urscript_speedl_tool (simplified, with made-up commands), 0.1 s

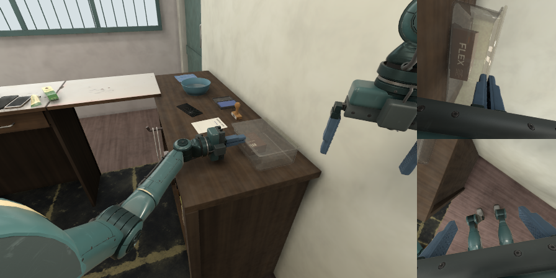R 271 225 277, 0 100 0, 89 0 -45, 110. L 116 403 589, 95 0 32, 0 -100 1, 2. Camera 476, 0 57 82, 100 0 0

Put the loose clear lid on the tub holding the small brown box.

right: speedl(in_tool([0.000, 0.000, 0.000, 0.00, 0.00, 0.00]), a=5)
right: rq_move(0)
left: speedl(in_tool([0.000, 0.000, 0.000, 0.00, 0.00, 0.00]), a=5)
left: rq_move(254)
